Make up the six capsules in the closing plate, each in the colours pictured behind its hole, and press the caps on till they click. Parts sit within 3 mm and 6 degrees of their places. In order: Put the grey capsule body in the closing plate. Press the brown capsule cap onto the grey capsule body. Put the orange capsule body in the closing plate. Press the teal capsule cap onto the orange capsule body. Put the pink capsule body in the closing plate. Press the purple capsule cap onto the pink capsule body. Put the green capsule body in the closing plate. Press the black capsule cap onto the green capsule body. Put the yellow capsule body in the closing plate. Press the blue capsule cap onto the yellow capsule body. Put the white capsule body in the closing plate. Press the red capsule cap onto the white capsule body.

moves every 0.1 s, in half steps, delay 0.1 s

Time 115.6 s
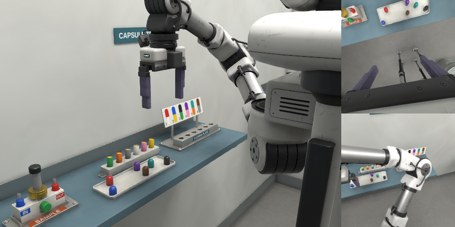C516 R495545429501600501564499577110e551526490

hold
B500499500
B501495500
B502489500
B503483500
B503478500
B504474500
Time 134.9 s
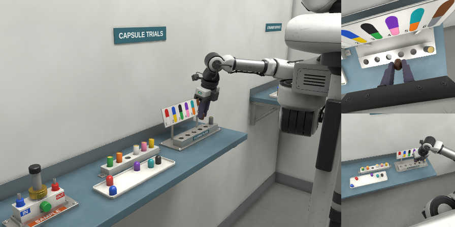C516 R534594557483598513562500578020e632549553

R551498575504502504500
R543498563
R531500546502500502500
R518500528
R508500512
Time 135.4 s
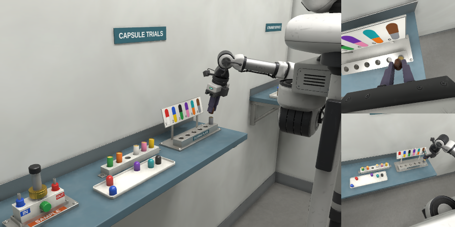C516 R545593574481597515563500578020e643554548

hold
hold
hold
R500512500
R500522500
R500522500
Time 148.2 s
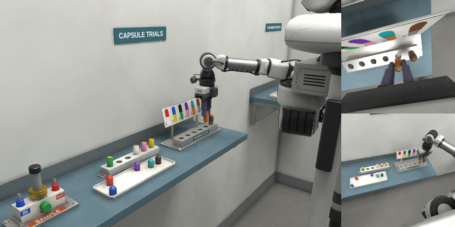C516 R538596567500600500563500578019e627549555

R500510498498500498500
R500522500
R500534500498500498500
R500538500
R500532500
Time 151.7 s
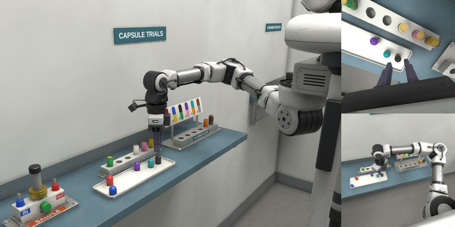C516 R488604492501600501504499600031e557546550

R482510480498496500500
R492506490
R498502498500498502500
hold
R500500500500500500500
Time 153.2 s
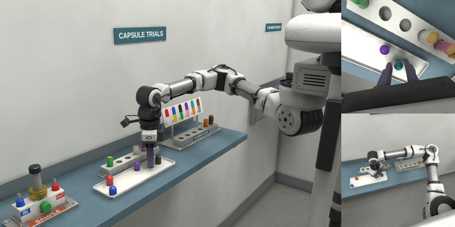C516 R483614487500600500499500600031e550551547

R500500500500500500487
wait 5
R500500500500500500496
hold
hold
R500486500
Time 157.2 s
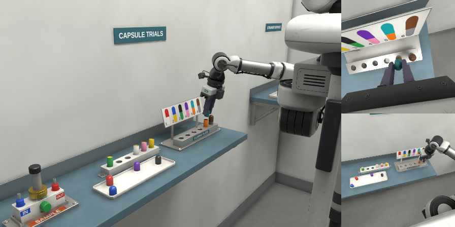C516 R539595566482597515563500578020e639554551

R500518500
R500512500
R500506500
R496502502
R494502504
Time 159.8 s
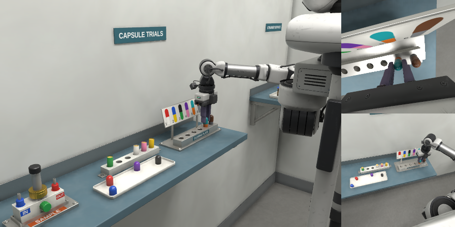C516 R538603567500600501563500578021e627554556

R502500498500500504508
hold
R500498500
hold
hold
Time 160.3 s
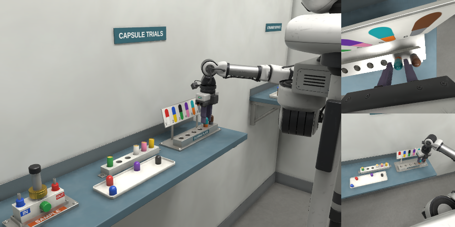C516 R538603567498600501563501578029e629554555

R500500500
hold
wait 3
R500484500
R500466498
R496452492
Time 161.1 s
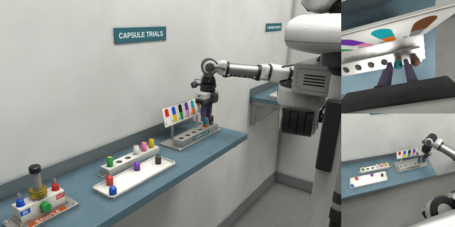C516 R538601567498600501563501578029e629554555

R488450482
R466464460
R443486439
R429504427500500498500
R423512425
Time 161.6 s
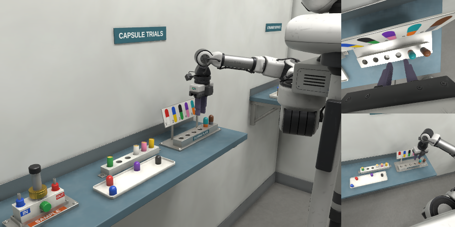C516 R529592556498600501563500578029e622547556

R419514425498500500500
R417516427498500500500
R415518429
R415516429
R415514431498500500500
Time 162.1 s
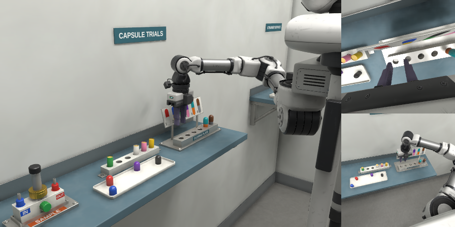C516 R507596536499600501563500578029e598545559

R413514431
R413514431500500498500
R417512433
R425510439
R437508449
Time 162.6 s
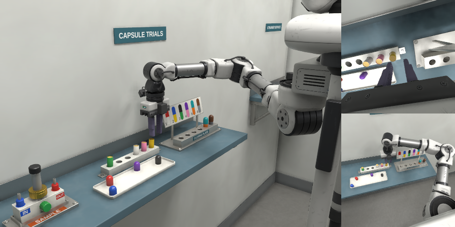C516 R484600517500600500563499578029e570545555

R456506463
R474502476
R488500490498500500500
hold
hold
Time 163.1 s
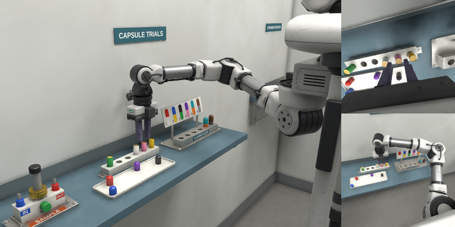C516 R476600510500600500563500578029e557545550

hold
R502508500
R502518502
R500528502
R500534500
R500528500
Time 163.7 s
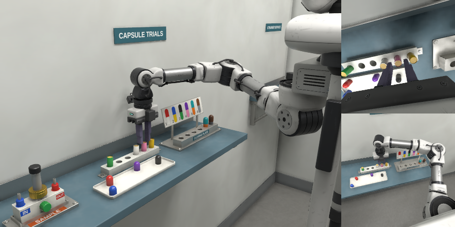C516 R476604510500600500563500578029e557547550

R500518500
R500508500
hold
hold
R500500500500500502487
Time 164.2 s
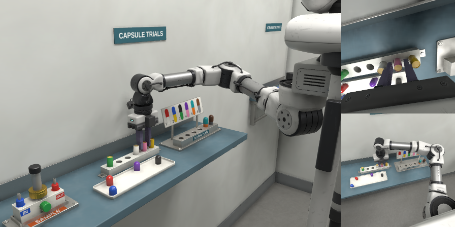C516 R476608510500600500563500578029e557549551

hold
hold
hold
hold
hold
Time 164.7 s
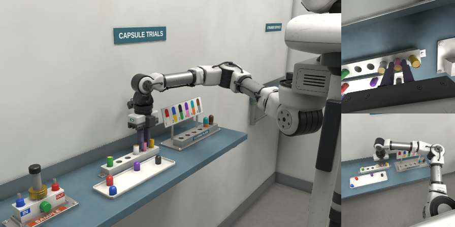C516 R476608510499600500563501578019e558549551

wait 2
R500486502
R502470502
R506444504
R512424510
R528424526
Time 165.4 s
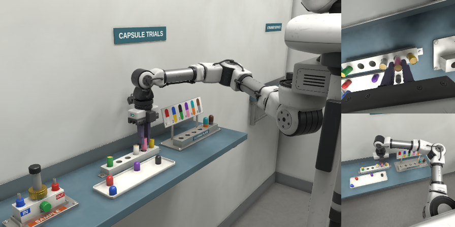C516 R476602511499600500563501578019e558546551

R544438539
R561460551e570476519
R573482561
R577500565
R577510565
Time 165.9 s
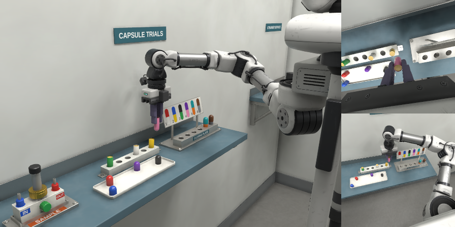C516 R489588522499600500563501578019e574539555

R577516565
R577518565
R575520565
R575520565
R575520565
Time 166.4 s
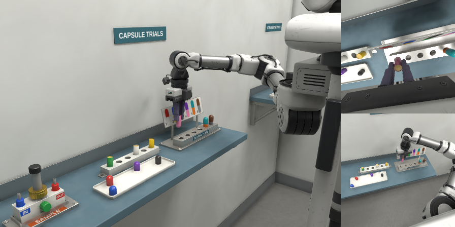C516 R510592540499600499563501578019e599544559

R575518561
R567514553
R553508545
R536504532502500500500
R522502520
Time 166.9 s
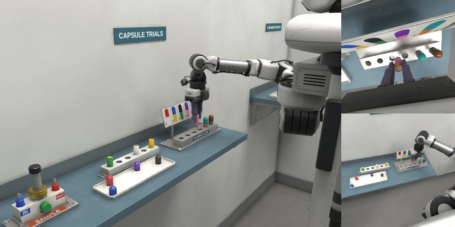C516 R528596556500600499563501578019e619550558

R510500508
hold
hold
R500510500498500496500
R500522500
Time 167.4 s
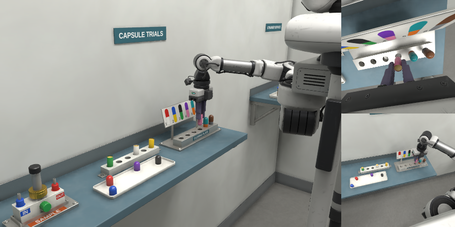C516 R531596558499600500563500578019e622550557

R500532500
R500536500500502498500
R500532500
R498522500500500500508
R500510500
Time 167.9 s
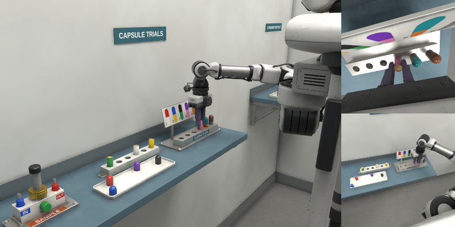C516 R531604558502600499563500577019e621553558

R500502500
hold
hold
R500500500
hold
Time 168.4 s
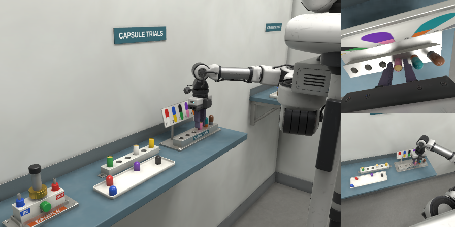C516 R531606558502600499563500578027e621554558

hold
R500486500
R500470498500500500504
R498450494
R492438486
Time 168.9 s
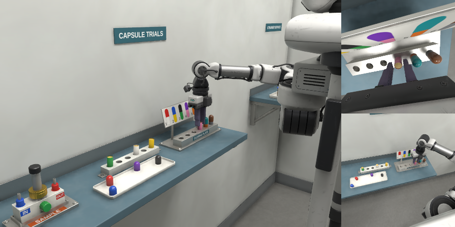C516 R531603558502600499563500578027e621553558

R478448464
R463466440
R451486427e448476505
R443500421e438478505
R441508417
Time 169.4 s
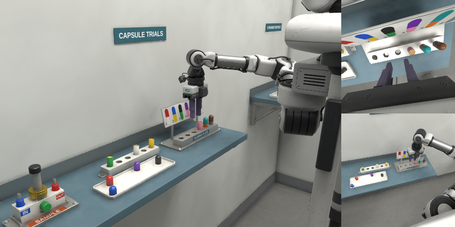C516 R524591546502600499563499577031e612545558

R437512417
R437514419
R437516421500500502500
R437516421
R435518423
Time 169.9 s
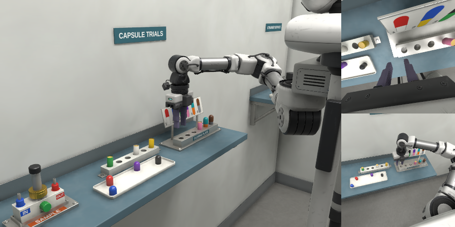C516 R507595524502600500563499577031e591542558

R433518423
R435518423
R435520423
R435520425
R433520425
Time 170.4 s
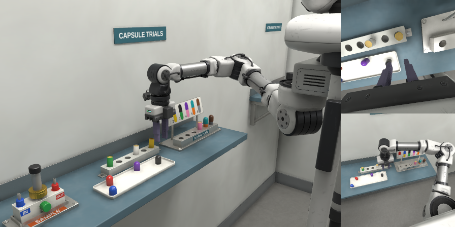C516 R490600503501600500563499577031e565542552

R435520427
R443520437
R455518449
R470516466
R482512480
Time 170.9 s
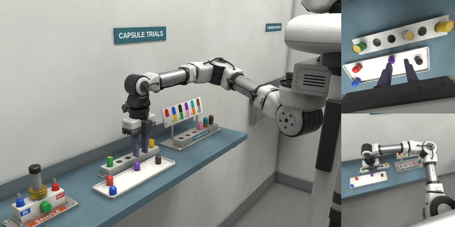C516 R474605484501600500563499577031e544544541

R492506492
hold
hold
R500508500
R500518498
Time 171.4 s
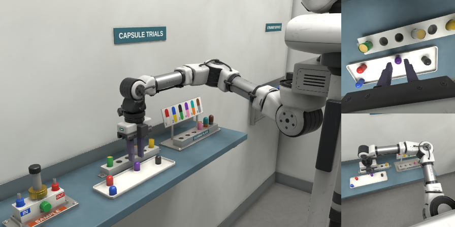C516 R472607482501600500563500577031e542545540

R500528498500500502500
R500532498
R500526500
R500518500
hold
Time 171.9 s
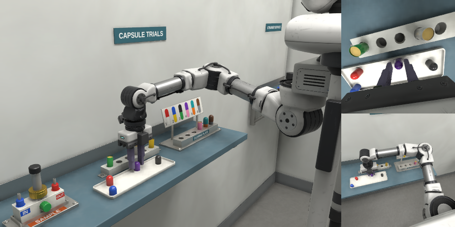C516 R472614482500600500563500577031e541548540

hold
R500500500502500500487
hold
R500500500500500500500
hold
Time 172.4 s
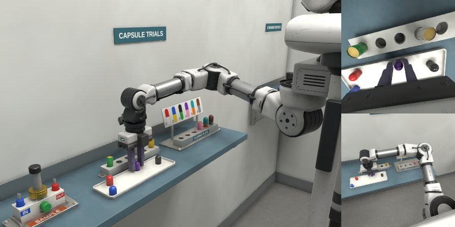C516 R472614482500600501563500577022e541549540

hold
hold
R500488500500500500497
R504474504500500500497
R516464520500500500497
R530462540
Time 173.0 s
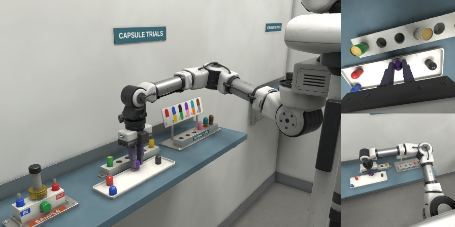C516 R472612482500600500563500577020e542548540

R547464559502500502500
R559470573504500504500
R565474579504500506500e597476543
R565478581504500506500
R565480581506500504500
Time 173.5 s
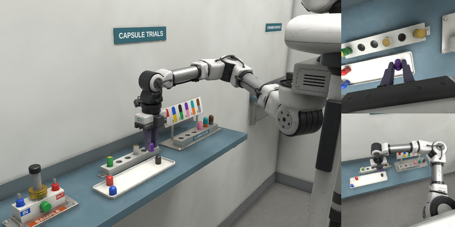C516 R485603498497600502563500577020e561542550

R565480581506500506500
R565482583506500506500
R567484583506500506500
R565486583506500506500
R565488581506500506500
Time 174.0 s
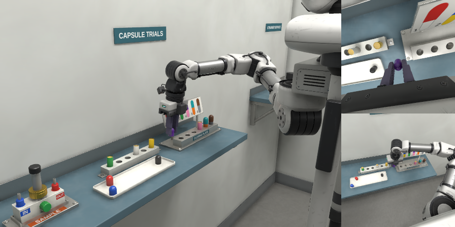C516 R503598521491599507563500578020e589540557

R565488581506500506500
R567488583506500506500
R567490583506500506500
R565492579506500506500
R557494571506500504500
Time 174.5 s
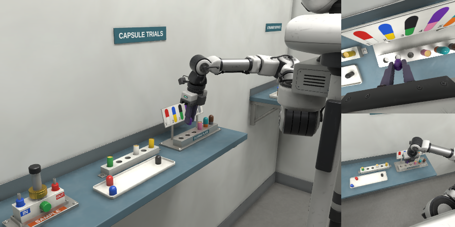C516 R520595543484598512563500578020e618544556

R547496559504500502500
R533498542502500502500
R520500526
R510500512
hold
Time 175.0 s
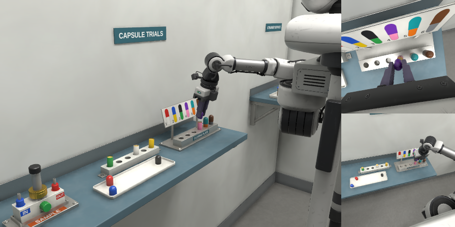C516 R531594557481597515562500578020e633548552

hold
hold
R498510500
R498520500
R500522500
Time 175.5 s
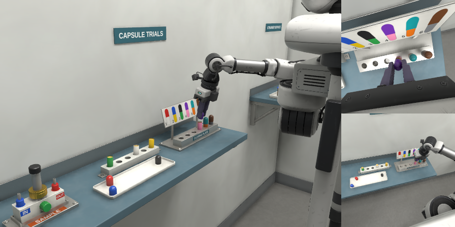C516 R532595558481597515563500578020e633549552

R500518498
R500512500
R498506502
R496502502502500500506
R494500504
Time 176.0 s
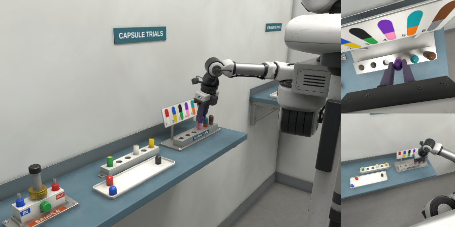C516 R531599558481597515563500578021e633551553

R496502504
R496502504498500500500
R496504504494500494500
R496506504488500486500
R498508502484500482500
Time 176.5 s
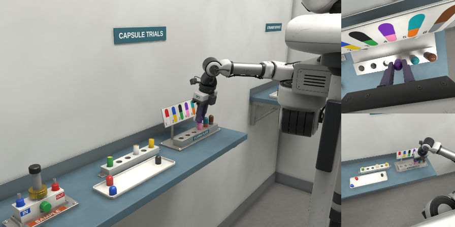C516 R531599558485598512563500578021e631550554

R500510500486500482500
R500506498492500488500
hold
hold
hold
